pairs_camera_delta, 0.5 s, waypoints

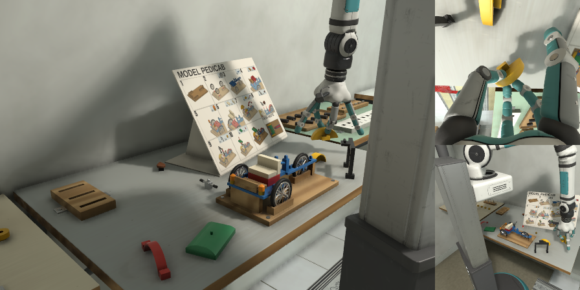R 333 -55 1150, -4 90 43, 1 -43 90, 19, tips 0 -17 146, 92 -30 144, 10 14 146, -11 14 146, -95 -31 143. Base. Camera 388, 0 -95 -31

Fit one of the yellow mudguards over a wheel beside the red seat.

position x=-11 y=-2 z=-15 rotation rx=-0.5 ry=-0.7 rz=-3.4 grip=-15 thumb thumb_x=+0 thumb_y=+5 thumb_z=-2 index index_x=-3 index_y=+1 index_z=+1 middle middle_x=-1 middle_y=-5 middle_z=-2 ring ring_x=+2 ring_y=-5 ring_z=-2 little little_x=-4 little_y=-1 little_z=-4 | base forward=+0 left=+0 turn_left=+0.0
